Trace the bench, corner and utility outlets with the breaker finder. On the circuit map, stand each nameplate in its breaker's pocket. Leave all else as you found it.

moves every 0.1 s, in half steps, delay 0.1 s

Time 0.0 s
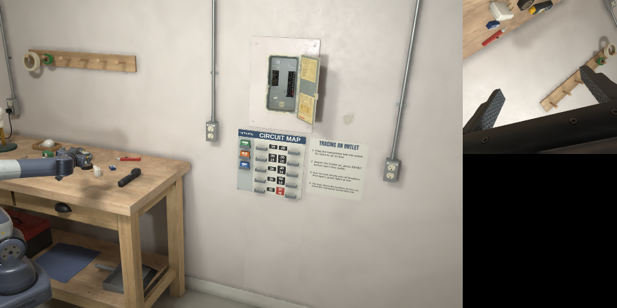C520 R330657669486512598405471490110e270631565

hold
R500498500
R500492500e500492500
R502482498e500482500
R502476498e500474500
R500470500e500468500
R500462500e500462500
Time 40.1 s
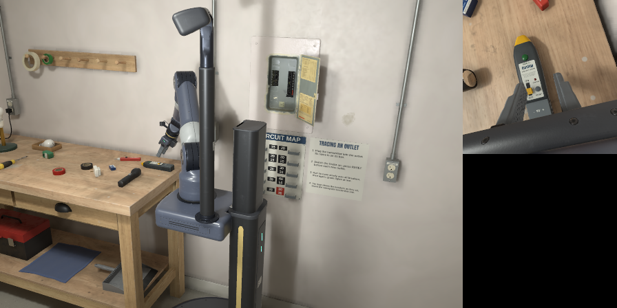C520 R407688753453587517535500594041e450578685

R498522496
R496544494
R496546496
R498536498
R492518502
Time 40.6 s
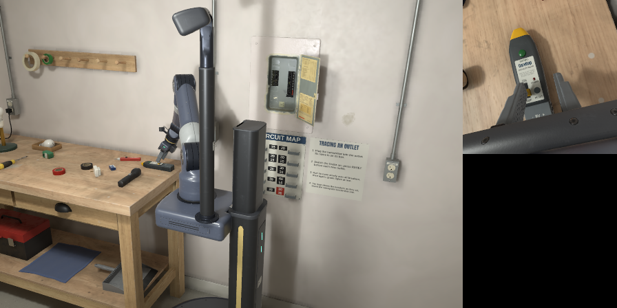C520 R406696752453587517535500594041e449582688

R486508505
R486508505
R494504500
R498488498
R498470498
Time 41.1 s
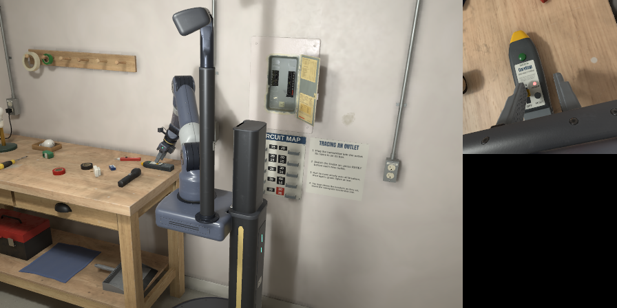C520 R404696753453587517535501594041e447583689

R500470500
hold
hold
hold
R496508466
R491520440
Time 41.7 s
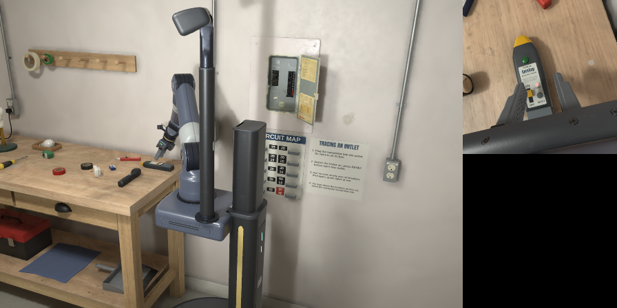C520 R404692753453587517535500594041e448581687

R494526452
R499526482
R502518496
R500504498
R500486498
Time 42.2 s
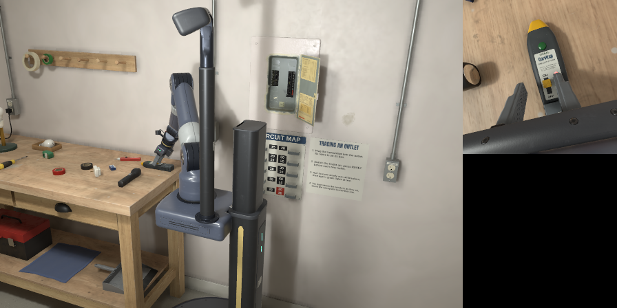C520 R403697745453586518535499594040e446580685

R502470500
R509482512
R515504525500500500529
R513512519
hold
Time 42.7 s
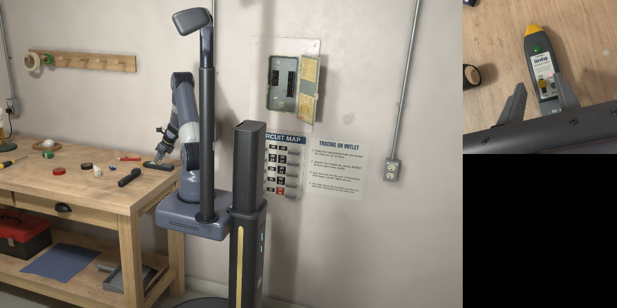C520 R404695747453587517535500594041e447579685

R500500498
hold
hold
hold
hold
R500530500500500500491
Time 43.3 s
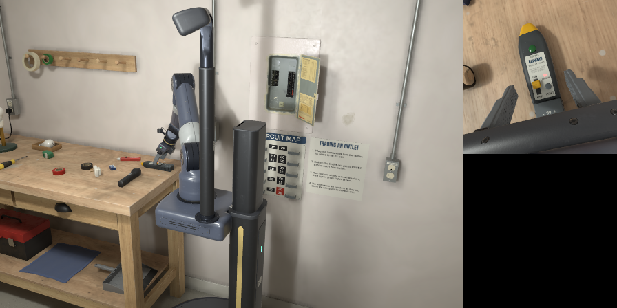C520 R405696748453587517535500594070e448580686

R498556500500500500467
R498542500
R500512500
hold
hold
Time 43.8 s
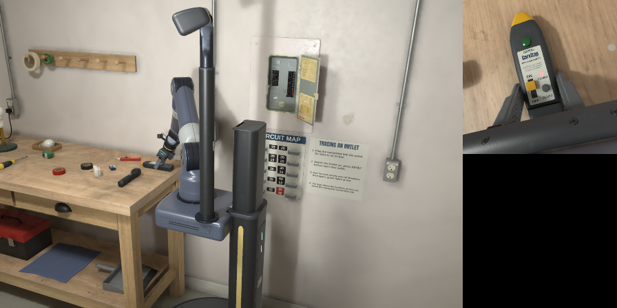C520 R405704749453587517535500594046e446585690

hold
R504458498500502500500
R510414496500506500500
R529384489500516498500
R547378480498526496500
R561378475500534498500
